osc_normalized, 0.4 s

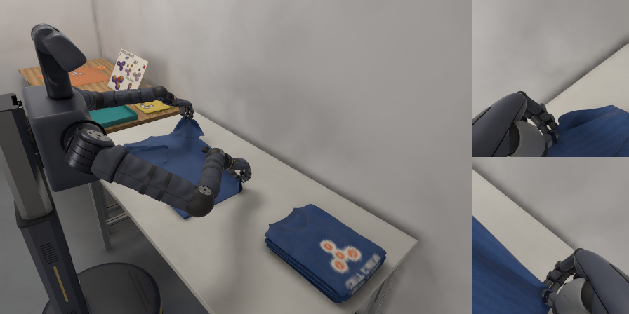R 645 -144 63, 23 3 -97, 97 13 23, 0, tips 16 43 122, 20 59 125, 4 58 125, -12 53 122, -28 55 109. L 650 361 138, 22 3 -98, -97 -13 -22, 0, tips 16 -46 121, 21 -60 126, 4 -57 124, -13 -54 122, -28 -56 109. Base. Camera -37 -1075 876, 49 70 -52, 83 -55 5

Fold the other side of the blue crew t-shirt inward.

[-0.087, -0.011, 0.033, 0.010, -0.075, -0.002, 1.00, 0.000, 0.000, 0.000, 0.000, 0.000, 0.000, 0.000, 0.000, 0.000, 0.000, 0.000, 0.000, 0.000, 0.000, 0.000, -0.235, -0.032, 0.117, 0.005, -0.080, -0.003, 1.00, 0.002, -0.007, -0.002, -0.001, 0.007, -0.001, 0.001, 0.007, 0.001, 0.000, 0.000, 0.000, 0.006, 0.006, 0.000, 0.000, 0.000, 0.000]
